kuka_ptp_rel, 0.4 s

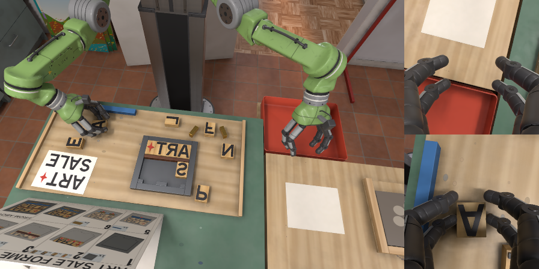R joints 14 -23 63 57 80 -137 35, 430 -164 39, -8 49 -87, 99 16 0, 32, tips 18 -24 146, 18 23 145, -18 26 146, -18 -28 146. L joints 45 -32 90 44 43 -90 84, 470 495 120, 49 11 -87, 23 -97 0, 60, tips 18 38 147, 18 -38 146, -18 -38 147, -18 38 147. Torso joints 790. Base. Camera 802 214 751, -47 -3 -88, -12 99 3

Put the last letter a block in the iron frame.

R: PTP_REL {A1 -0.21, A2 -1.67, A3 4.46, A4 -0.79, A5 2.46, A6 -2.93, A7 3.55}
R: GRIP(37.2)
R: SET_thumb({thumb_x 0.0, thumb_y -6.7, thumb_z 1.3})
R: SET_index({index_x 0.0, index_y 8.8, index_z 2.1})
R: SET_middle({middle_x 0.0, middle_y 10.5, middle_z 3.6})
R: SET_ring({ring_x 0.0, ring_y -7.8, ring_z 2.1})
